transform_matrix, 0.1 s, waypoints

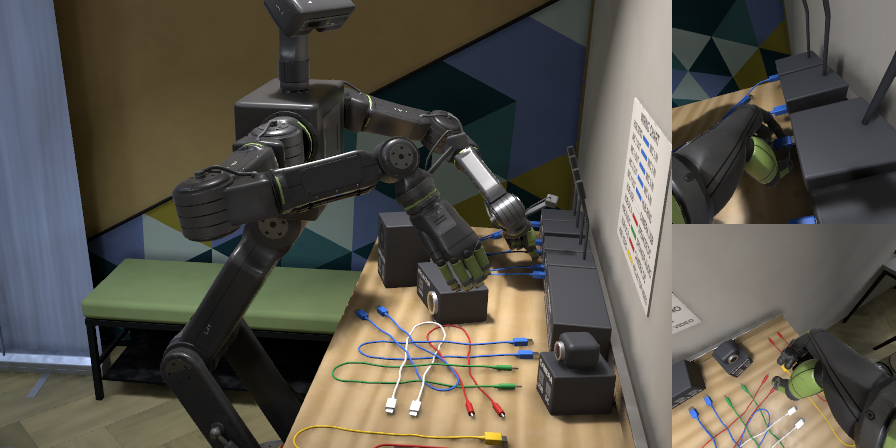R 417 -394 290, 29 46 -84, 60 -77 -22, 19, tips 15 30 125, 21 64 125, 4 64 125, -12 65 122, -27 67 109. L 556 317 31, 41 12 -90, 13 -99 -8, 3, tips 17 -36 106, 18 -62 110, 6 -45 62, -10 -43 56, -22 -42 51. Base. Camera 440 -1563 794, -20 92 -35, 98 21 0
right matrix: 0.750 0.596 0.288 0.417 0.439 -0.774 0.457 -0.394 0.495 -0.216 -0.841 0.290; gripper: 0.019; thumb: 0.015 0.030 0.125; index: 0.021 0.064 0.125; middle: 0.004 0.064 0.125; ring: -0.012 0.065 0.122; little: -0.027 0.067 0.109
left matrix: 0.902 0.131 0.412 0.556 0.087 -0.988 0.124 0.317 0.423 -0.076 -0.903 0.031; gripper: 0.003; thumb: 0.017 -0.036 0.106; index: 0.018 -0.062 0.110; middle: 0.006 -0.045 0.062; ring: -0.010 -0.043 0.056; little: -0.022 -0.042 0.051
base: 0.000 0.000 0.000

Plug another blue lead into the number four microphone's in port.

right matrix: 0.749 0.596 0.288 0.418 0.439 -0.773 0.457 -0.393 0.495 -0.216 -0.841 0.290; gripper: 0.020; little: -0.028 0.067 0.109
left matrix: 0.896 0.132 0.424 0.559 0.146 -0.989 0.000 0.313 0.420 0.062 -0.906 0.033; gripper: 0.000; thumb: 0.023 -0.064 0.084; index: 0.026 -0.030 0.082; middle: 0.006 -0.045 0.063; ring: -0.010 -0.043 0.055; little: -0.021 -0.041 0.051
base: 0.000 0.000 -0.001
